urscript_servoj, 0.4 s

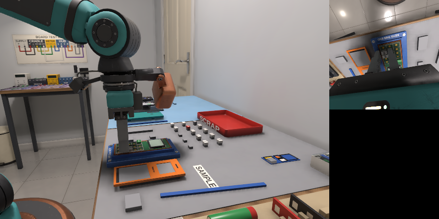R joints 17 -10 123 0 67 -23, 504 -136 39, 0 -1 -100, -11 99 -1, 20. Camera 547 -539 211, 12 96 -24, 99 -13 -2
servoj([0.2946, -0.1827, 2.1448, -0.0054, 1.1751, -0.4005])
rq_move(208)

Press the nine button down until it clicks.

servoj([0.2938, -0.1835, 2.1384, -0.0054, 1.1822, -0.3997])
